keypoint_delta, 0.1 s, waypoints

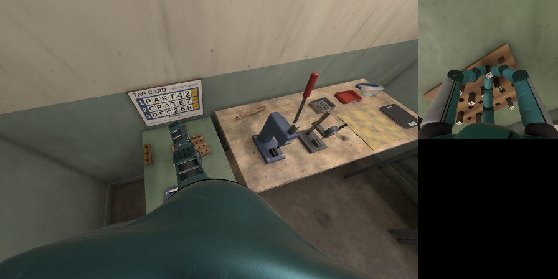R -146 815 388, -14 99 -7, -83 -8 56, 11, tips 0 -14 152, 12 7 152, -12 7 152. Base. Camera 858, 0 84 54, 100 0 0

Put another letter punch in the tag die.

R500499500491498506509500494t500508497i491494495m510494495
